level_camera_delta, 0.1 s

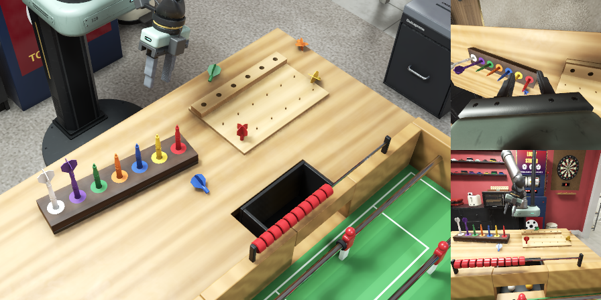R -135 966 1037, -20 93 -30, 59 36 72, 47. Base. Camera 1130, 1 76 65, 100 -1 0

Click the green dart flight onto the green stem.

R535511551498534482500 B500500500
